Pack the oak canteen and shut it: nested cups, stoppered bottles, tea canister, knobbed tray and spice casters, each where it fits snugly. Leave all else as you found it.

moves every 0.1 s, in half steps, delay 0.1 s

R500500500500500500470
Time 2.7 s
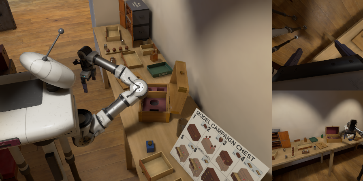C538 R419721546497600507527494596110e494691497

R510500497500506500500
R523498492501514502500
R539496485503522503500
R552496479503528503500
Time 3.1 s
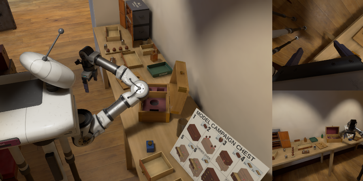C538 R422720545496600508534494594098e495692494

R560496477503534503500
R560496477503536503500
R561496475503536503500
R562494470503536503500
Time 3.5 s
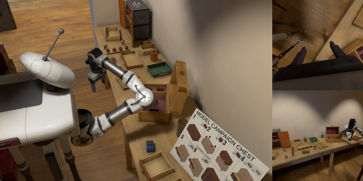C538 R435720540496599512556493583080e501693480

R564494468503536503500
R563494466503538503500
R563496466503538503500
R563494464503538503500
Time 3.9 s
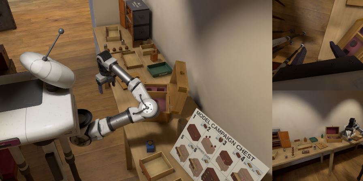C538 R449718533497599515577493563080e505695463

R561494460503538503500e499504413
R561494458503538503500e489492401
R560494456503536503500e484494405
R560494454503536503500e485506417
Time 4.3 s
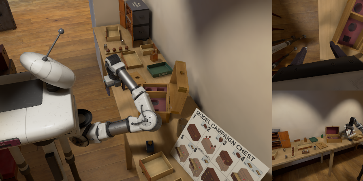C538 R462717524499598519592494539080e505696444

R559496452503538503500e487516423
R558496448503538503500e477510419
R555494445503538503500e460490407
R555494443503538503500e456492410
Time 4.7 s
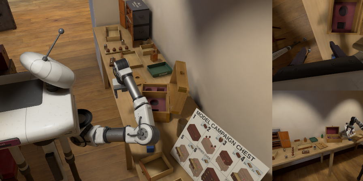C538 R475716513501598521599496512080e501698426

R554494441503538503500e462506423
R554494441503538503500
R555494437502536501500e450502427
R554494433504536499500e434490421
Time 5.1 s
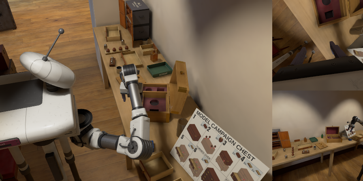C538 R486715501505597523599499484080e493699409

R553494429505538496500e436498428
R552494427505538495500e443510437
R552494425504536493500e447516444
R549492424506536490500e439512444
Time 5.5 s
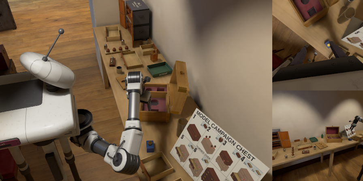C538 R498714485514596524590497457080e480699393

R546492421506536490500e420494443
R547494416504536491500e419494448
R546494410504538491500
R544494407506538490500
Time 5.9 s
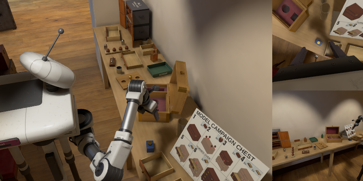C538 R508712467527594522575494434080e464700382

R543492403505536488500
R540492399503536489500
R540492397504536491500
R539494394506536490500
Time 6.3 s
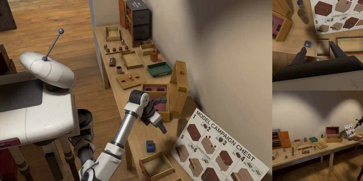C538 R517710446540590516554491416080e451705374

R536494390506536490500
R531492389504536491500
R529492390504534491500
R529492388504534491500
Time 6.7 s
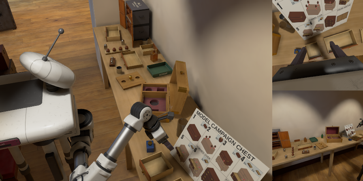C538 R524709422549587508529493405080e440709370

R528494386504534493500
R528494386504532493500
R527492389504532491500
R526492387504534491500
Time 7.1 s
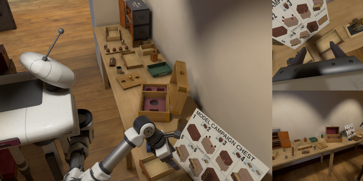C538 R530707398555583499505495400080e433712368

R527492389504532491500
R526494393504532491500
R520494409502528493500
R516494431501520496500
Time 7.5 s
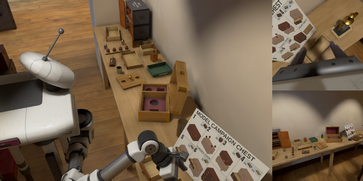C538 R535706374559580488480499402080e430712367

R510496462501512496500e508506500
R504500486e504508499
R501500498
hold
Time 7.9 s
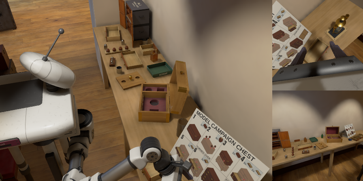C538 R537705367559579484473500404080e430713367

hold
R499500504
R496502524500498500500
R492506546501494502500
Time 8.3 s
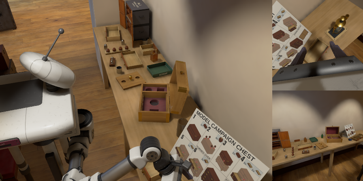C538 R537705367559579484473500404080e430713367

R487508574499492502500
R485510594501490502500
R481512603501490502500
R482514605501490502500
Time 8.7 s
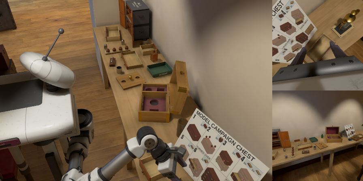C538 R534707384559579487479500402080e430713367

R482512607501488502500
R482512607501488502500
R482512605501488502500
R482512605501488504500
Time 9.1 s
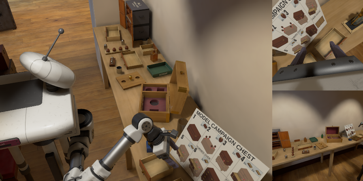C538 R530710407559580492487499401080e432711368

R482512605501488504500
R480512607501488502500
R480514607501488502500e546482514
R482514605501490502500
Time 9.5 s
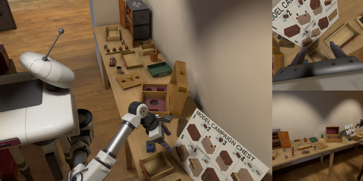C538 R526712430559581497496499400080e439707370

R482512605501490502500
R482512605501488502500
R482512605501488502500
R482512605501488504500
